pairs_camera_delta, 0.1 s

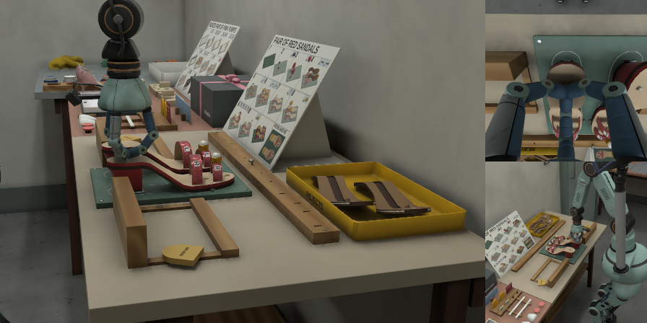R -214 -8 1142, -1 96 26, 24 -25 94, 0, tips 0 -7 132, 7 3 133, -7 4 133. Base. Camera 377, 1 -96 -27

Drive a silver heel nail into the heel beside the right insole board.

position x=-1 y=+9 z=+2 rotation rx=-0.1 ry=-0.1 rz=+0.1 thumb thumb_x=+0 thumb_y=+8 thumb_z=-5 index index_x=-12 index_y=-6 index_z=-9 middle middle_x=+13 middle_y=-7 middle_z=-9 | base forward=+0 left=+0 turn_left=+0.0
